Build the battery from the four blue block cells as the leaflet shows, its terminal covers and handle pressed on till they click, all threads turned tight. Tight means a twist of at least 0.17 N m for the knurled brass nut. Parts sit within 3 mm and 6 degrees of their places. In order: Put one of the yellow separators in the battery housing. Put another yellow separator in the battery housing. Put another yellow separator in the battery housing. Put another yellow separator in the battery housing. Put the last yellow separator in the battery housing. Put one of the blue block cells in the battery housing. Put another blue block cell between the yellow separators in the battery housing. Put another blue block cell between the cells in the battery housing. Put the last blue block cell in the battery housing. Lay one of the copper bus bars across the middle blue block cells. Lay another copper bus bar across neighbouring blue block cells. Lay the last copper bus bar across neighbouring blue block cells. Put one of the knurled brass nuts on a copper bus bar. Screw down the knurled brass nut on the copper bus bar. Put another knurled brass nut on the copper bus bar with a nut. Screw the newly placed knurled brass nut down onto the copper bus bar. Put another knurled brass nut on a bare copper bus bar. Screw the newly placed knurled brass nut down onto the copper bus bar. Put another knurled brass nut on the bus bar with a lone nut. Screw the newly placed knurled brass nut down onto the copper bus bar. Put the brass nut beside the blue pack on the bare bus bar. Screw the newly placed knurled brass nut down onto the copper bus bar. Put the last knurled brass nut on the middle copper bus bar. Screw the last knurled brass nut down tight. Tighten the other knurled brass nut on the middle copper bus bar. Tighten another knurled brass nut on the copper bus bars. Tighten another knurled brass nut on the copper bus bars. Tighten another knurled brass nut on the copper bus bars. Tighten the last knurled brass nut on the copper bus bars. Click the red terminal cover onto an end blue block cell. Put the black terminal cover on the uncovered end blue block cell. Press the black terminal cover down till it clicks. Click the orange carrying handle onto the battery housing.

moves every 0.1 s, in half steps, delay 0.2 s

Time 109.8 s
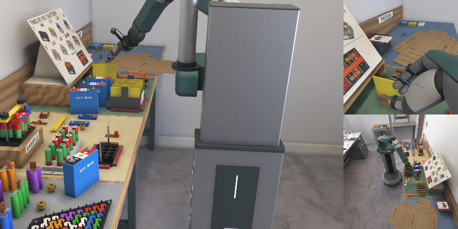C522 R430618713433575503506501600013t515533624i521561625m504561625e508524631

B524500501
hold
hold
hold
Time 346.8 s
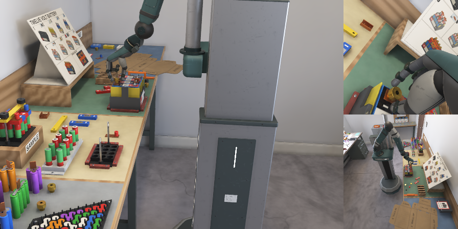C522 R448621644500600501403500525010t504529624i527562626m506545570e511488631

Rt509511499i494488497
Rt510507500i495492498
Rt509507499i495492497
Rt510507498i495492496
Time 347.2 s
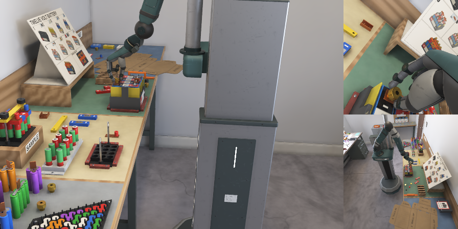C522 R448621644500600501403500525000t504536624i527556626m506545570e512488631

Rt511507497i495492496
Rt512508497i495491496
Rt512509497i495491496
Ri495490496
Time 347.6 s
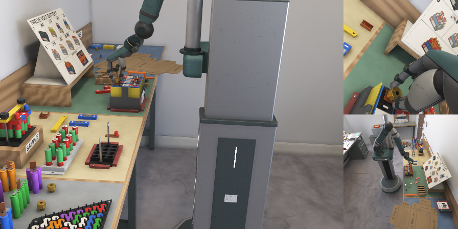C522 R448621644500600501403500525003t506534624i524558626m506545570e512488631

Rt510512496
hold
Rt503498500i498502500
Rt502495500i499505500
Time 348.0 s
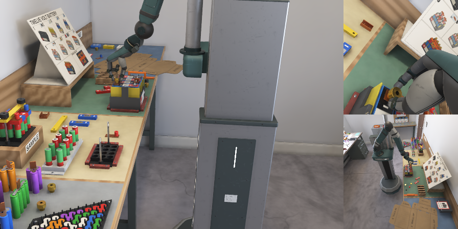C522 R448621644500600501403500525008t513530624i517561626m506545570e511488631

Rt500496500
Rt494498500i505502500
Rt488502500i510498500
Rt485505500i513495500
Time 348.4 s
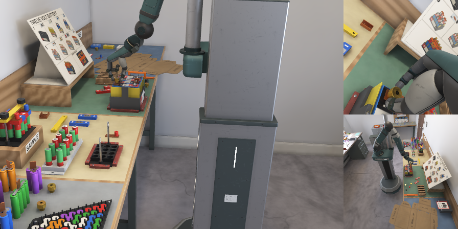C522 R448621644500600501403500525012t517527624i515564626m506545570e511488631

Rt490507500i510493500
Rt498508499i503492499
Rt505511499i496489498
Rt509512498i493488496
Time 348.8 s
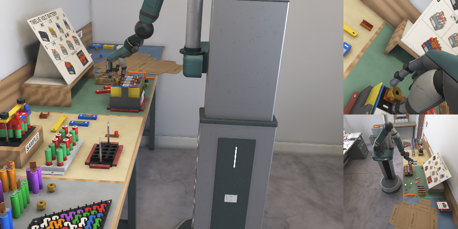C522 R448621644500600501403500525008t502530625i529561626m506545570e512488631

Rt510507499i495491497
Ri495492497
Rt510507499
Rt510507498i495492496
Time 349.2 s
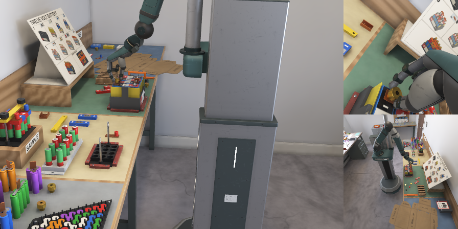C522 R448621644500600501403500525000t504535624i527556626m506545570e512488631

Rt511508497i495492496
Rt511509497i494491496
Rt511510497i495490496
Rt510511497
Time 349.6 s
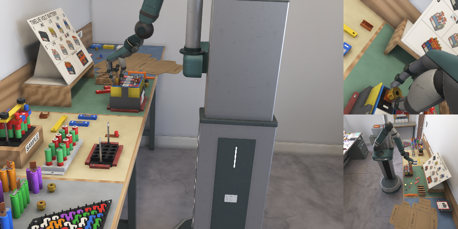C522 R448621644500600501403500525004t506533624i524558626m506545570e511488631

Rt509512496
Rt504499499i498501500
Rt503496500i498504500
Rt501496500i498505500
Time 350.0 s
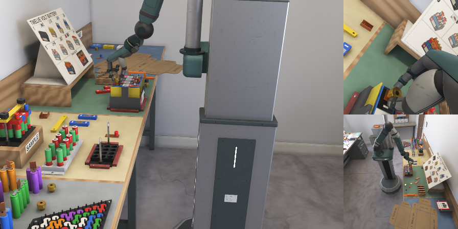C522 R448621644500600501403500525008t514530624i517561626m506545570e511488631

Rt497497500i502503500
Rt490500500i508500500
Rt486504500i513496500
Rt487507500i512494500
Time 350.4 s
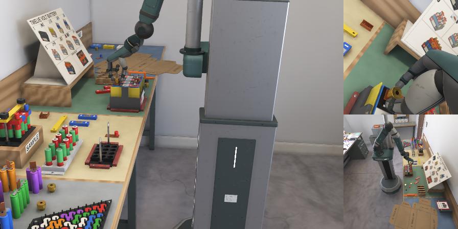C522 R448621644500600501403500525014t516527624i516565626m506545570e511488631

Rt494508500i505493500
Rt503510499i498490498
Rt509512499i494488497
Rt511507499
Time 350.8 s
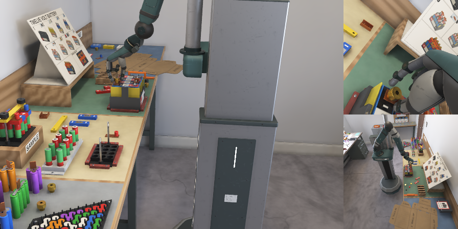C522 R448621644500600501403500525006t501532624i530560626m506545570e512488631

Ri495492497
hold
Rt510507498i495492496
Ri495492496
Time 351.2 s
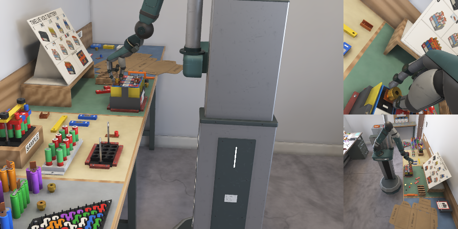C522 R448621644500600501403500525001t505535624i526557626m506545570e512488631

Rt511508497i494491496
Rt512509497
Ri496490496
Rt510512496
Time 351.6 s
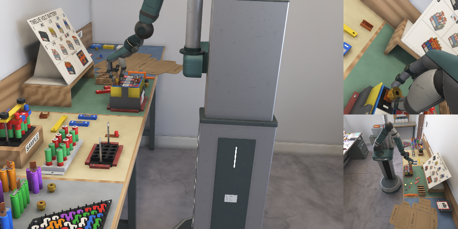C522 R448621644500600501403500525004t507533624i523559626m506545570e511488631

Rt504500500i497501500
Rt503498500i499502500
Rt502495500i499504500
Rt499496500i500503500
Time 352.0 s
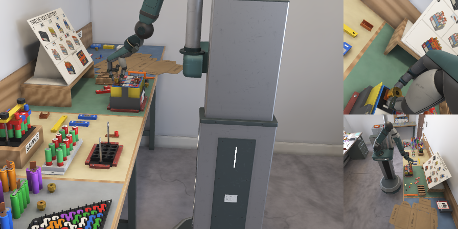C522 R448621644500600501403500525008t515530624i516561626m506545570e511488631

Rt493498500i506502500
Rt487503500i511498500
Rt486507500i513494500
Rt491508499i508493499
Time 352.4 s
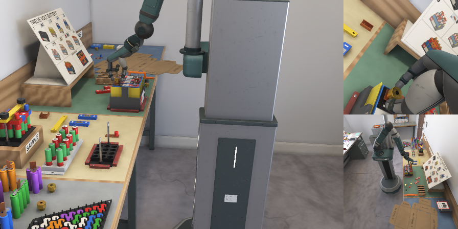C522 R448621644500600501403500525014t516526624i516565626m506545570e511488631

Rt499509499i501491499
Rt506511499i495489498
Rt509511499i494488497
Rt510507499i495492497
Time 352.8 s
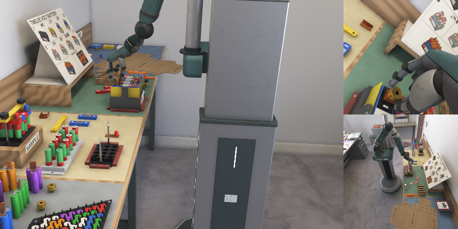C522 R448621644500600501403500525003t501534624i529558625m506545570e512488631

hold
Rt510506498i495492496
Rt511507498i495492496
Rt511508497i494492496
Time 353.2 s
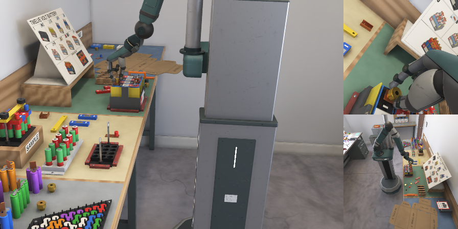C522 R448621644500600501403500525000t504535624i526557626m506545570e512488631

Rt512509497i495491496
Ri495490497
Rt510511497
hold
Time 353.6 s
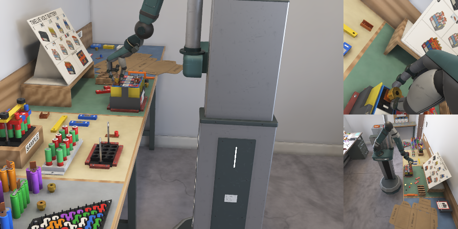C522 R448621644500600501403500525006t508532624i521560626m506545570e511488631

Rt503499500i499501500
Rt502496500i499504500
Rt500495499i499504499
Rt496497499i504503499
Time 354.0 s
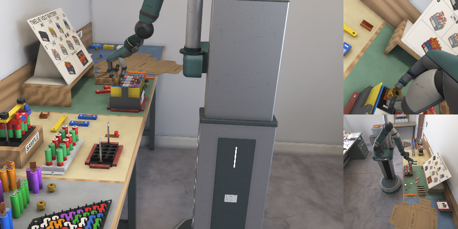C522 R448621644500600501403500525008t516530625i515562626m506545570e512488631

Rt489501500i509500500
Rt486505500i513496500
Rt488507500i511493500
Rt496508500i505492499
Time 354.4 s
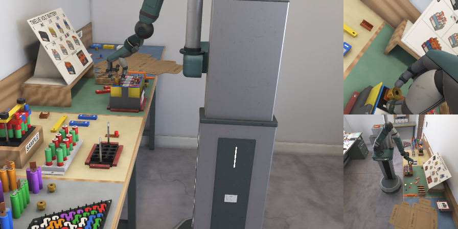C522 R448621644500600501403500525014t512526624i519565626m506545570e511488631

Rt504510499i497490498
Rt509512499i494488497
Rt510507500i494491498
Rt509507499
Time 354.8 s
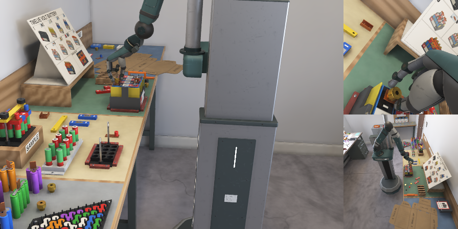C522 R448621644500600501403500525001t502535624i529557625m506545570e511488631

Rt510507499i495492497
Rt510507498i495492496
Rt511508497i495492496
Rt511509497i494491496
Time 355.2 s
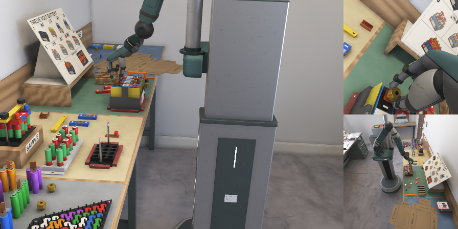C522 R448621644500600501403500525001t504535625i526557626m506545570e512488631

Rt512510497i495490496
Ri496489496
Rt509512496
Rt504500499i498501500
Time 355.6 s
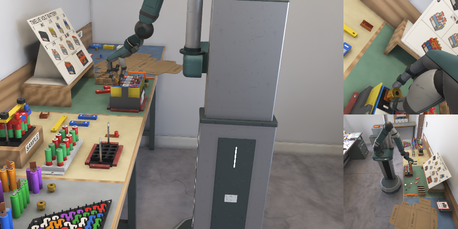C522 R448621644500600501403500525007t510531625i519560626m506545570e511488631

Rt503497499i499503500
Rt502496500i499505500
Rt498497500i501503500
Rt491499500i507501500
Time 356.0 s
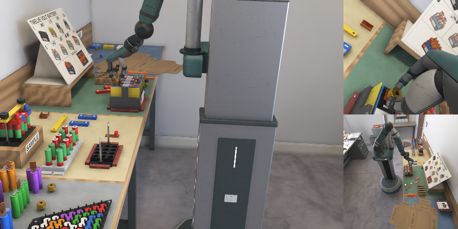C522 R448621644500600501403500525010t516529624i515563626m506545570e511488631

Rt486503500i512497500
Rt486506500i513494500
Rt493508500i507493499
Rt501510499i500491498
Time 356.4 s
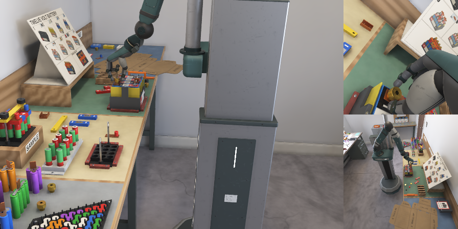C522 R448621644500600501403500525014t511526624i520565626m506545570e511488631

Rt508512499i495488497
Rt509511499i494488497
Rt510506499i495492497
Ri495492497
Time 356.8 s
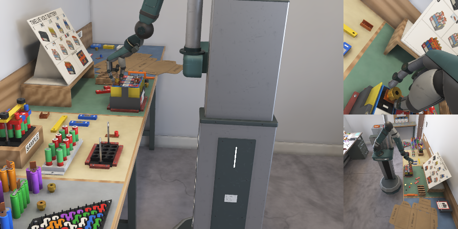C522 R448621644500600501403500525000t503536624i528556625m506545570e511488631

Rt510506498i494492496
Rt511507498
Rt511508497i494492496
Rt512510497i495491496
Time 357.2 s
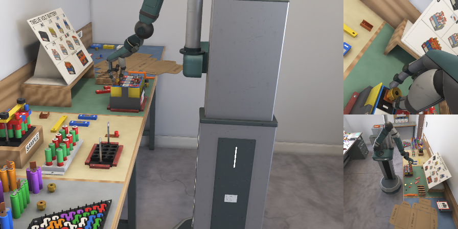C522 R448621644500600501403500525002t505534624i525557626m506545570e512488631

Ri495490496
Rt510512496
hold
Rt503498499i499502500
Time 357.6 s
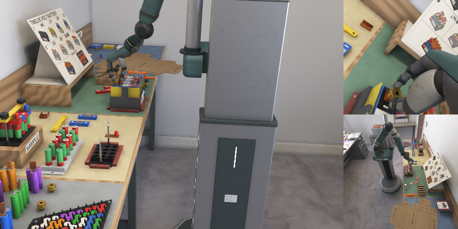C522 R448621644500600501403500525007t512531624i518561626m506545570e511488631

Rt501495500i499505500
Rt500496500i500504500
Rt494498500i504502500
Rt488502500i510498500
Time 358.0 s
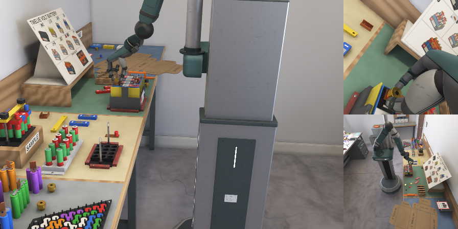C522 R448621644500600501403500525011t516528624i515563626m506545570e511488631

Rt485505500i513495500
Rt490507500i510493500
Rt498509500i503492499
Rt506511499i497490498
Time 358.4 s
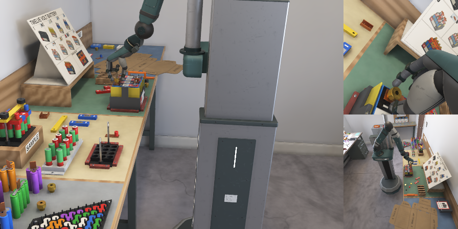C522 R448621644500600501403500525011t505528624i525563626m506545570e511488631

Rt509512499i494488497
Rt510507499i495491497
Ri495492497
Rt510506498i495492496
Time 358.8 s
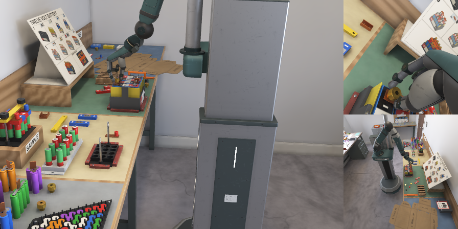C522 R448621644500600501403500525000t503536624i528556626m506545570e512488631

Rt510507498i494492496
Rt511508497i494492496
Rt511509497i494491496
Rt511510497
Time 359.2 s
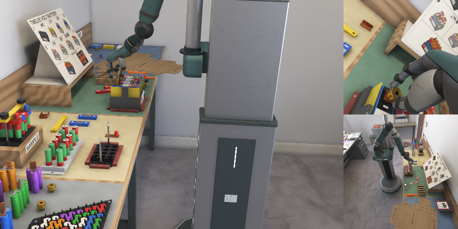C522 R448621644500600501403500525003t506534624i524558626m506545570e511488631

Rt511511497i497489497
hold
Rt504499500i498501500
Rt502496499i499504499
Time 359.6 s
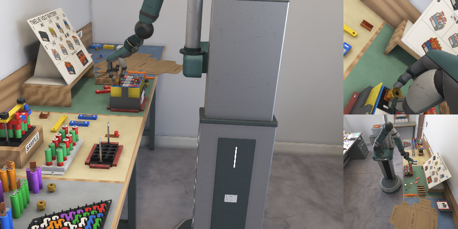C522 R448621644500600501403500525008t512530624i518561626m506545570e511488631

R500500500500500500500t501496499i499504499
Rt497497500i502503500
Rt490500500i508500500
Rt486504500i513496500
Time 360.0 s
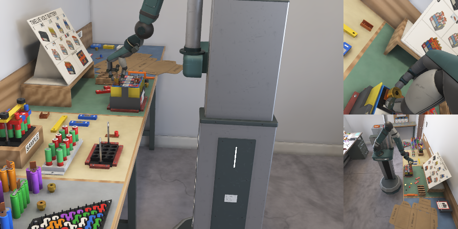C522 R448621644500600501403500525012t517527624i515564625m506545570e511488631

Rt487507500i512494500
Rt494508500i505493500
Rt502510499i498491498
Rt508512499i494488497
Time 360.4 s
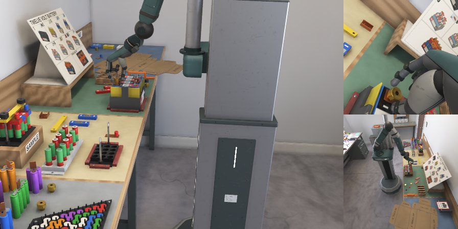C522 R448621644500600501403500525009t503529624i528562626m506545570e511488631

Rt511508499
hold
Ri495492497
Rt510507498i494492496
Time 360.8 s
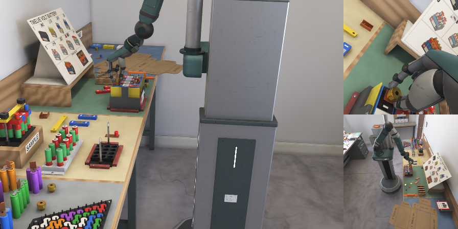C522 R448621644500600501403500525000t503536624i527556626m506545570e511488631

Rt511507498i494492496
Rt512508497i495492496
Rt512510497i495491496
Rt511511496i496490496
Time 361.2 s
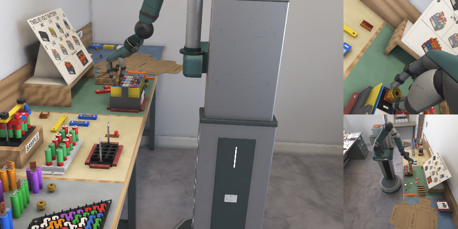C522 R448621644500600501403500525004t506533624i523558626m506545570e511488631

Rt510512496
Rt505500500i498501500
Rt503498500i499503500
Rt502496500i499505500
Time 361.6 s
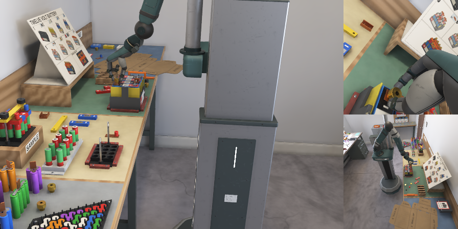C522 R448621644500600501403500525008t514530624i516561626m506545570e511488631

Rt499497500i500503500
Rt493498500i506501500
Rt487502500i511497500
Rt486506500i513494500
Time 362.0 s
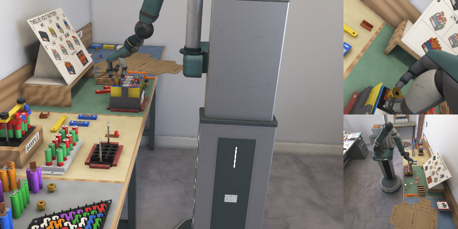C522 R448621644500600501403500525013t517527624i515565626m506545570e511488631

Rt491508500i508493500
Rt499509499i501492499
Rt506511498i495489497
Rt509511498i494488496
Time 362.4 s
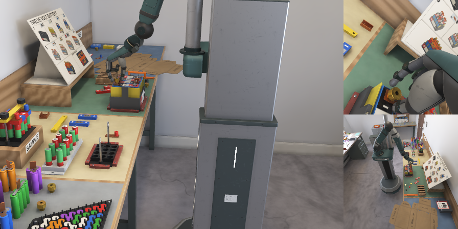C522 R448621644500600501403500525007t502531625i529560626m506545570e511488631

Rt510507499i495492497
hold
Rt510507499i495493497
Rt511507498i495492497
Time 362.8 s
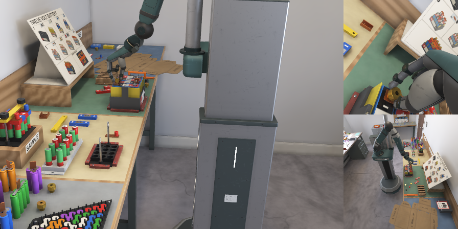C522 R448621644500600501403500525000t504535624i527556625m506545570e511488631

Rt511508497i494492496
Rt512509497i495491496
Rt511511497i495490496
Rt510512496
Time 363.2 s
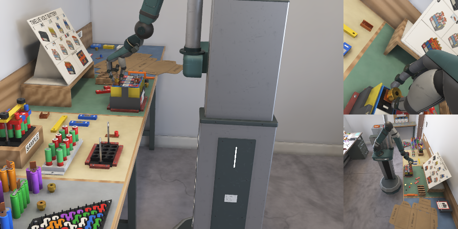C522 R448621644500600501403500525005t507532624i522559626m506545570e511488631

hold
Rt504499499i499502500
Rt502496500i499505500
Rt501496500
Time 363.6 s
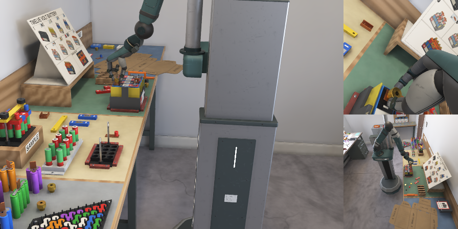C522 R448621644500600501403500525008t514530624i516561626m506545570e511488631

Rt496497500i504503500
Rt489501500i509499500
Rt486505500i513495500
Rt488507500i511494500
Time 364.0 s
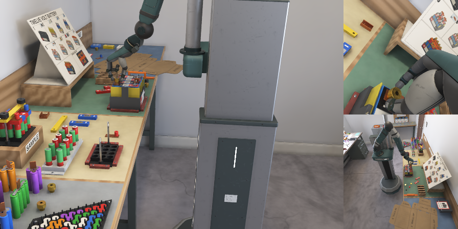C522 R448621644500600501403500525014t515526624i516565626m506545570e511488631

Rt496508500i504493499
Rt504510499i497490498
Rt509512499i494488497
Rt510507500i495491498
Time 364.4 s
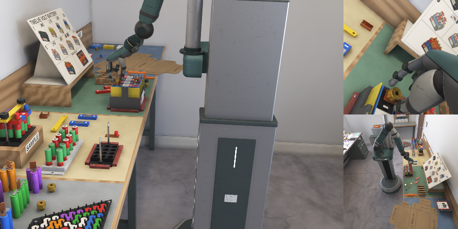C522 R448621644500600501403500525005t501532624i530559626m506545570e511488631

Rt509507499i495492497
Rt510507499
Rt510507498i495492496
Rt511508497i495492496
